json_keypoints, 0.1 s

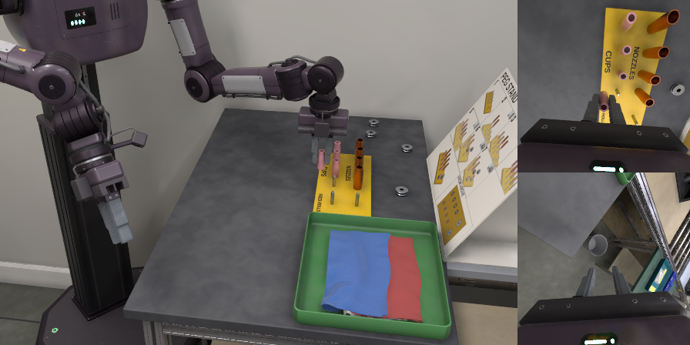R 574 -193 1003, 53 0 -85, 85 0 53, 31. L 478 363 915, 0 0 -100, 75 66 0, 17. Base. Camera 1357 -510 1604, -68 53 -51, 62 79 -1
{"right": {"points": [510.6, -192.8, 1104.6, 552.5, -193.2, 989.2, 596.0, -193.2, 1016.5]}, "left": {"points": [478.1, 362.9, 1034.9, 492.1, 375.7, 915.0, 464.0, 350.8, 914.9]}, "base": [0.0, 0.0, 0.000]}

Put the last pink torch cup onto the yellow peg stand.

{"right": {"points": [510.6, -193.0, 1104.5, 552.5, -193.3, 989.2, 596.0, -193.3, 1016.4]}, "left": {"points": [495.4, 374.7, 1033.9, 508.4, 386.4, 914.0, 483.1, 364.1, 913.8]}}
